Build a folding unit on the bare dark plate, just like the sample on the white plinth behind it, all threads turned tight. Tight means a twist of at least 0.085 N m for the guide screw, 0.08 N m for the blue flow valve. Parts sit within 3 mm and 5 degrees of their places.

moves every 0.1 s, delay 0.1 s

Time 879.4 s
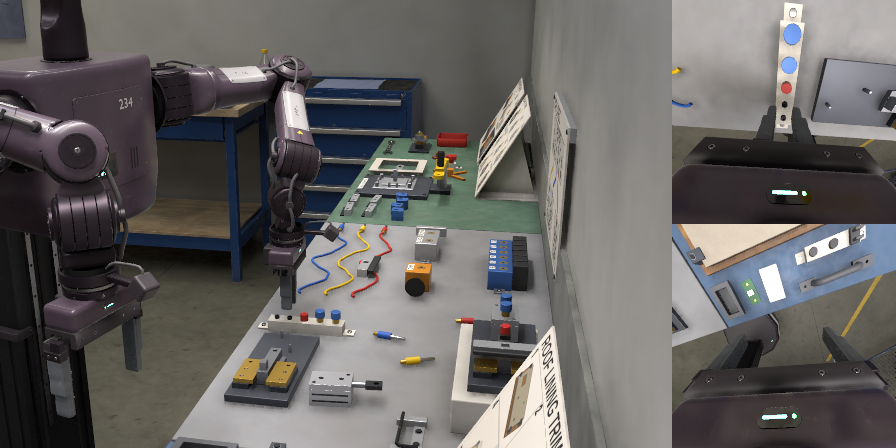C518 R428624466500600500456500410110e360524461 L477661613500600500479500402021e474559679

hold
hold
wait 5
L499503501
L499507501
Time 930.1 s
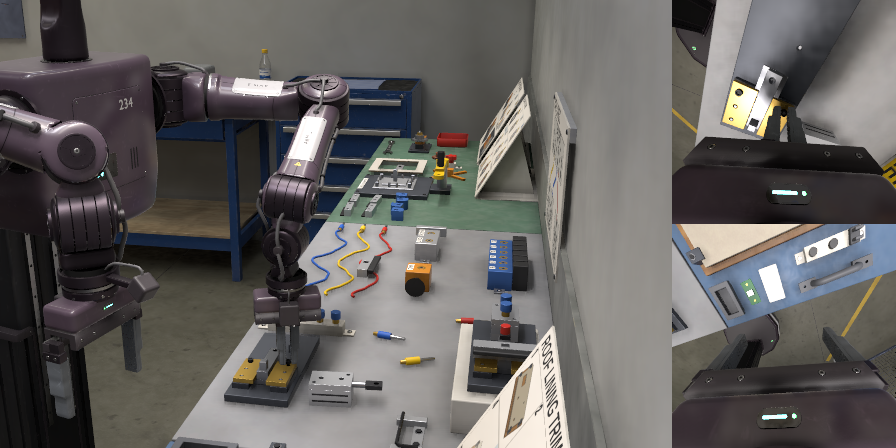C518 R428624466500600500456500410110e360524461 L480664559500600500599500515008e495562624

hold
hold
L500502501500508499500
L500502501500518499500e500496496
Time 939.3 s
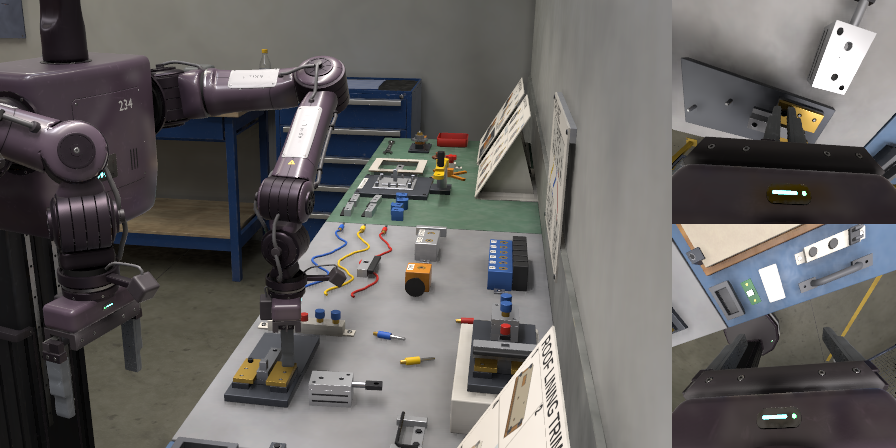C518 R428624466500600500456500410110e360524461 L480664559500600500483500401008e494551618

L500500501500555500500
L500500501499554500500e498494494
L500500501499554500500e500501500
L500500501500555500500e500501499
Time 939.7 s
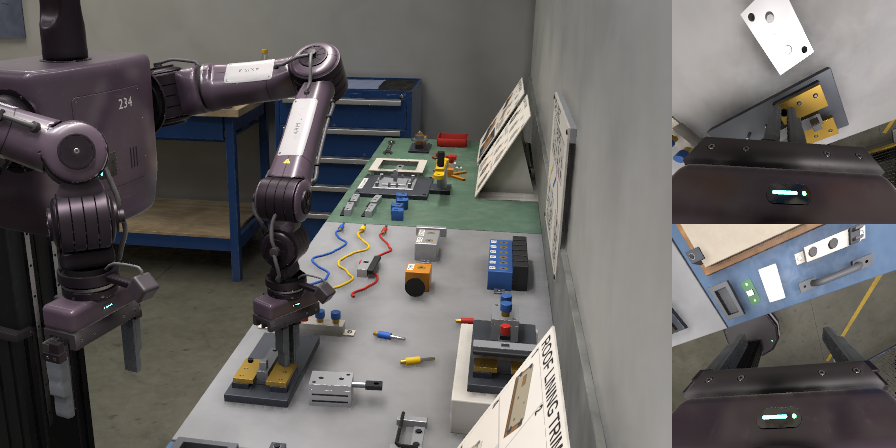C518 R428624466500600500456500410110e360523461 L480664559500600500416500446008e493547615

L500500501500555500500e500500499
L500500501499555500500e500501500
L500500501499555500500e500501500
L500500501500554500500e500500499
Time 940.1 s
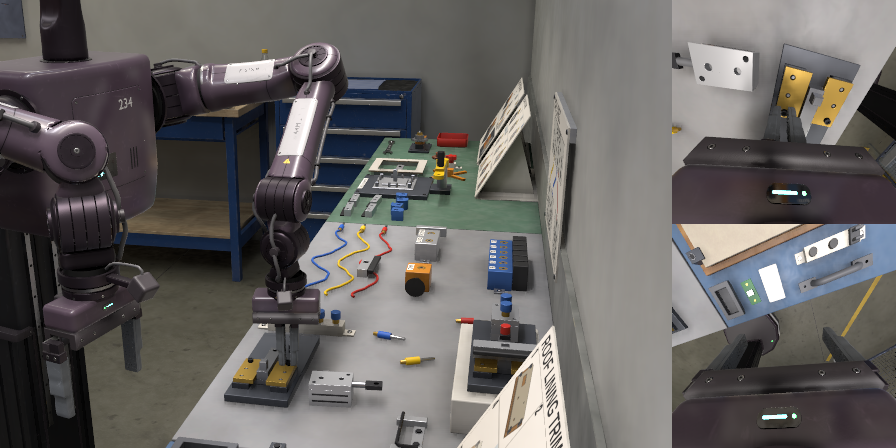C518 R428624466500600500456500410110e360523461 L480664559500600500403500526008e493547615

L500500501500555500500e500502499
L500500501500555500500
L500500501500554500500
L500500501500554500500
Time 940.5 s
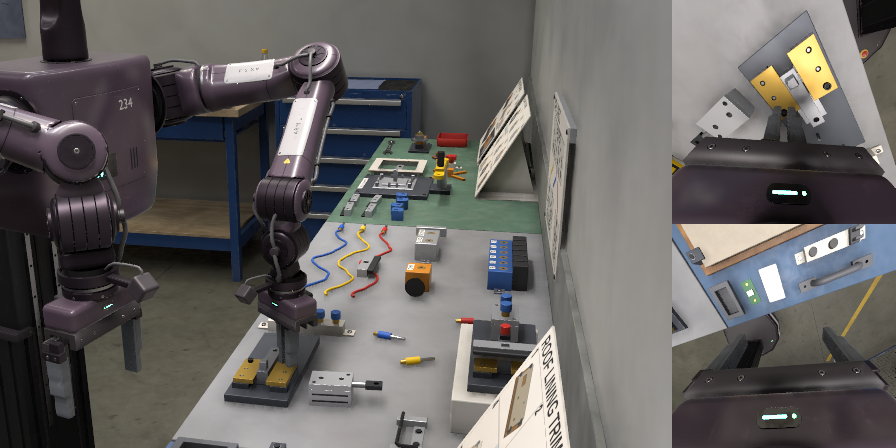C518 R428624466500600500456500410110e360524461 L480664559500600500455500589008e492545614

L500500501500542500500
L500500501500520500500
L500500501500505500500
hold
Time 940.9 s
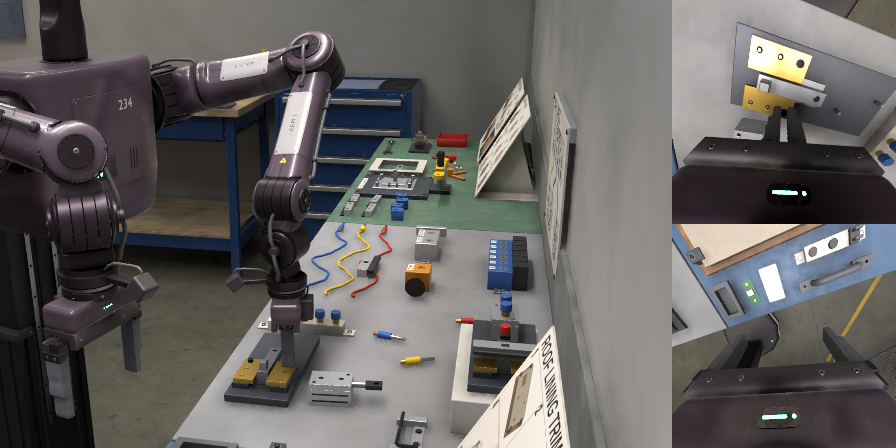C518 R428624466500600500456500410110e360524461 L480664559500600500502500600008e491542611

hold
L500500501500500500510
L500500501500500500507
hold
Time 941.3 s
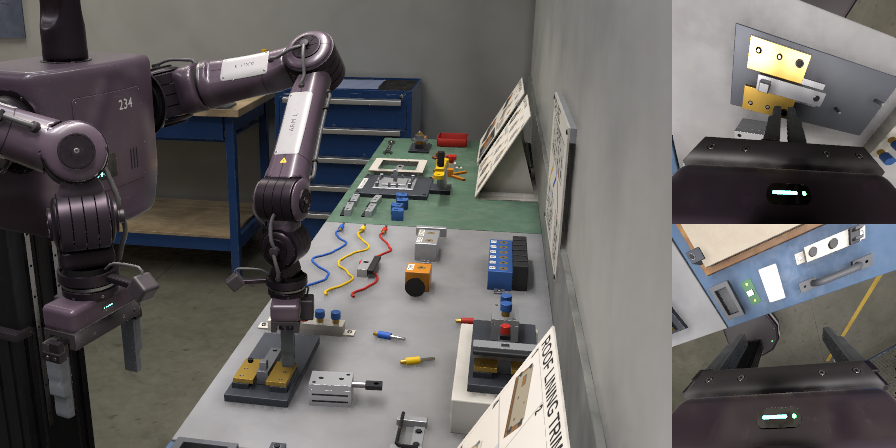C518 R428624466500600500456500410110e360524461 L480664559500600500502500600009e491542611

hold
L499500502500488500500
L498499502500467500500
L499499502500453499500
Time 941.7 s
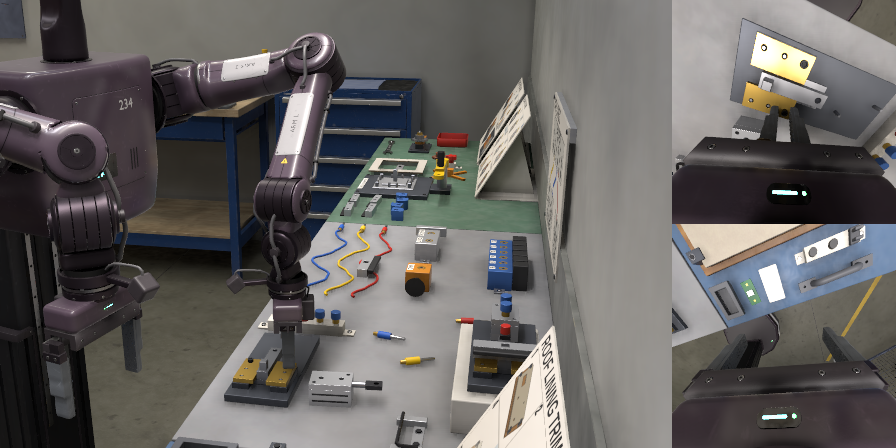C518 R428624466500600500456500410110e360524461 L480664559500600500488500599015e491543612

L500500501500449499500
L500500501500448500500
L499499501500448500500
L499499501500448500500
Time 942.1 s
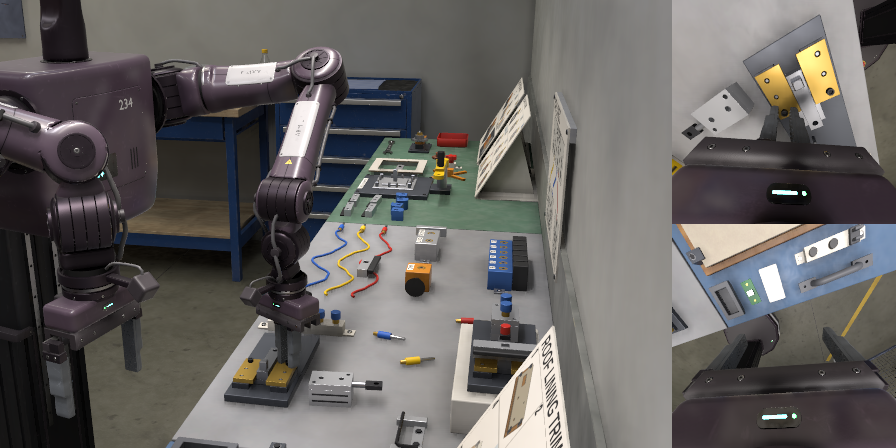C518 R428624466500600500456500410110e360524461 L480664559500600500416500554015e493551617

L499500501500448500500
L500500502500448500500
L500499502500448499500e501512506
L499499501500448499500
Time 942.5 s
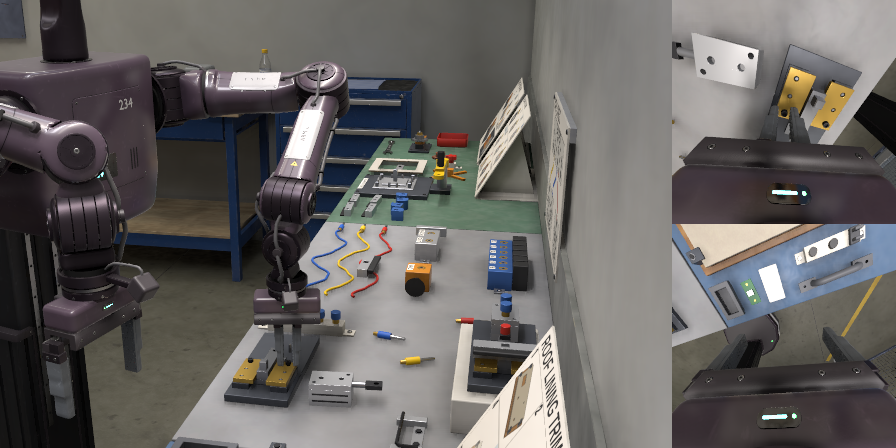C518 R428624466500600500456500410110e360524461 L480664559500600500401500487015e494556620

L499500501499448500500
L500500501499448500500
L499500501500448500500e500509503
L499499501500448500500
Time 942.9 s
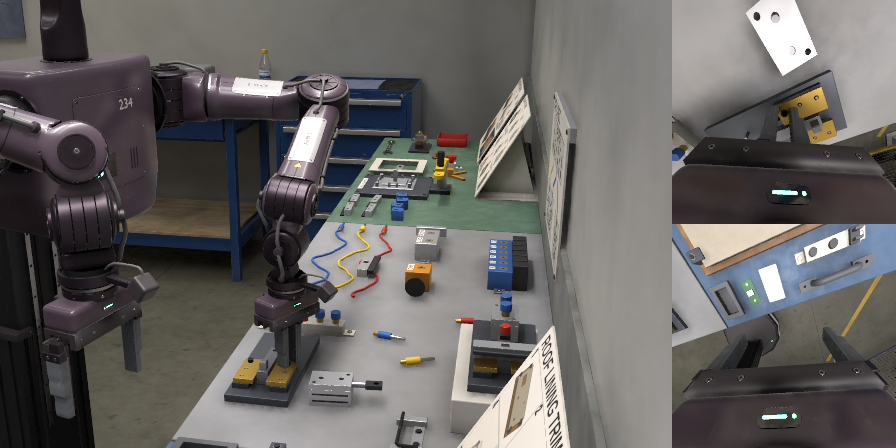C518 R428624466500600500456500410110e360523461 L480664559500600500448500415015e494562624

L499499501500448500500
L500500501500448500500
L500500501500448500500
L500500501500448500500
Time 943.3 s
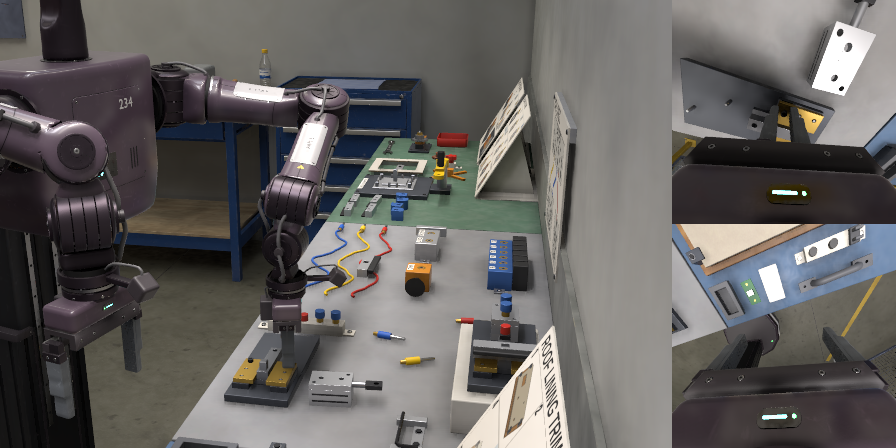C518 R428624466500600500456500410110e360523461 L480664559500600500525500403015e494568626

L499499502500448500500e500499498
L499499502500448500500
L500499501500448500500e500501500
L499500502500448500500e500498496
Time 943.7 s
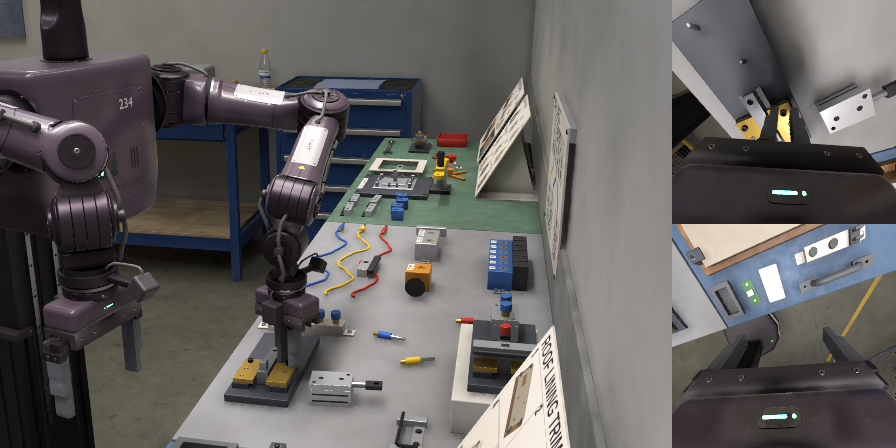C518 R428624466500600500456500410110e360523461 L480664559500600500586500450015e494569627

L500499501500448500500
L499500501500448500500e500501499
L499500502500448500500e500498497
L500499501500448500500
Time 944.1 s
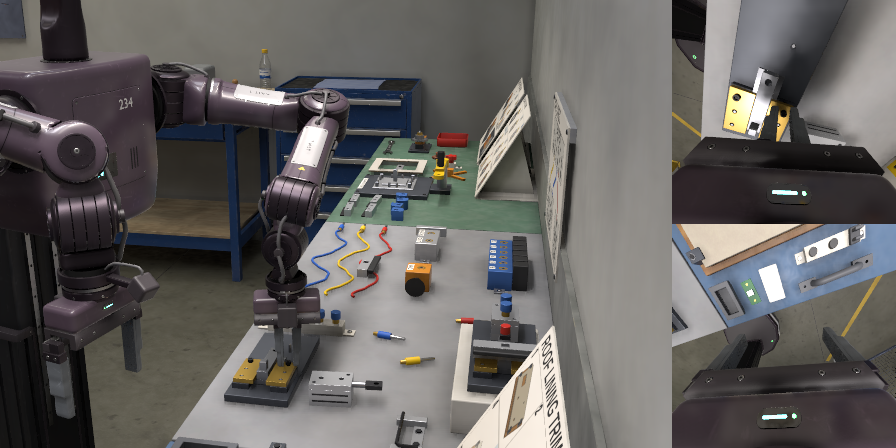C518 R428624466500600500456500410110e360524461 L480664559500600500599500516015e494569626

L499500501500448500500
L499500501500460500500e499508501
L500499501499481500500
hold
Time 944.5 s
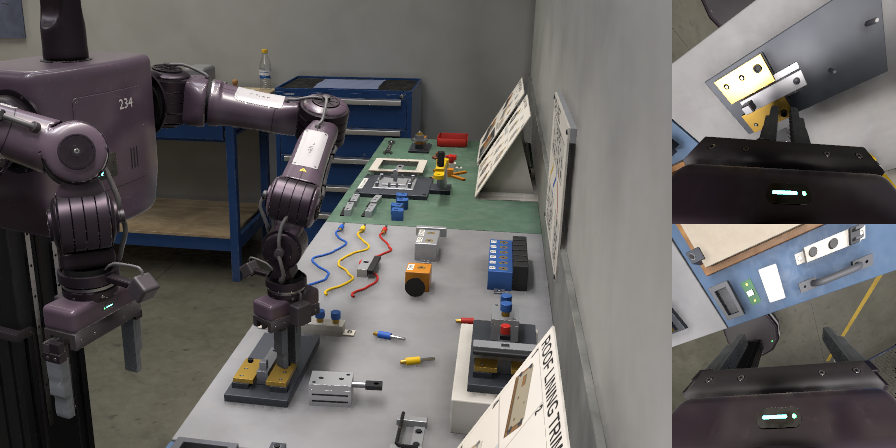C518 R428624466500600500456500410110e360523461 L480664559500600500568500573015e494571627

L499499502500500500500
L499500502500500500485
L499500501
hold
hold
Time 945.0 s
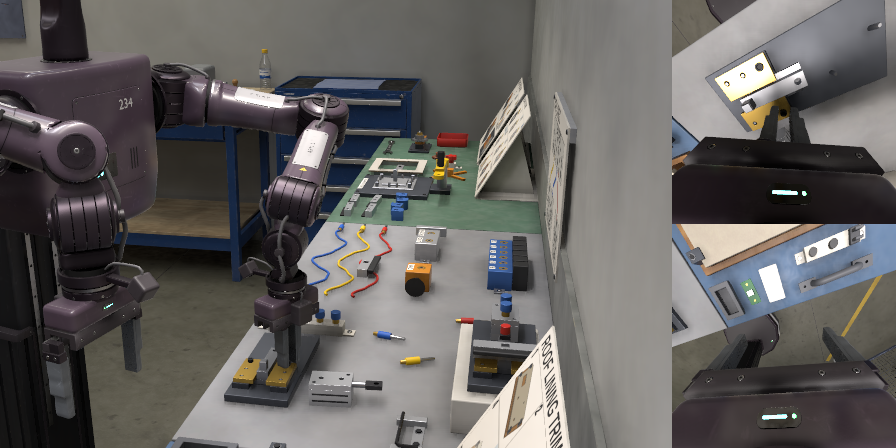C518 R428624466500600500456500410110e360524461 L480664559500600500567500574015e494571627

hold
hold
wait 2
L500499502500505500500
L500500502500512500500
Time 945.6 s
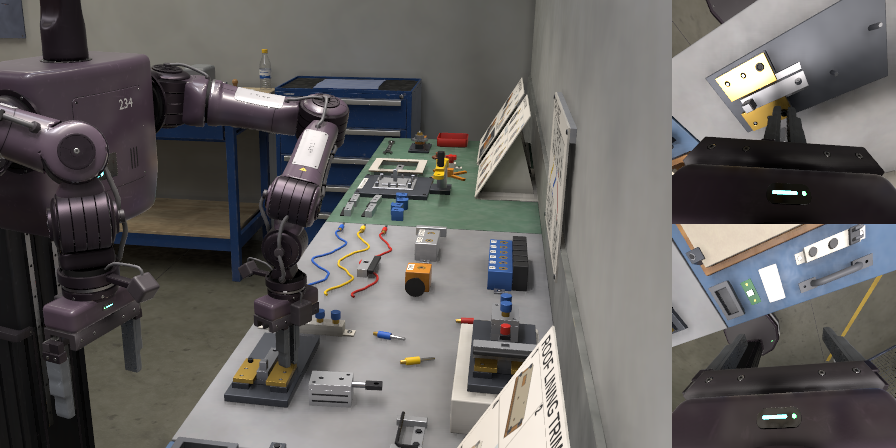C518 R428624466500600500456500410110e360524461 L480664559500600500568500573008e494571627

L500500502500525500500
L500500502500541500500e501491494
L500500502500551500500
L500500502500554500500
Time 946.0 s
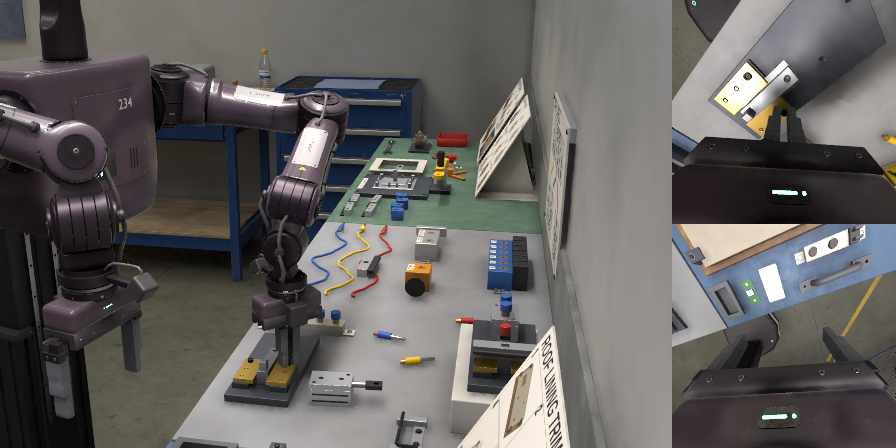C518 R428624466500600500456500410110e360523461 L480664559500600500594500534008e494568626

L500500502500555499500e501487492
L500500502500555499500
L500500502500554500500
L500500502500554500500
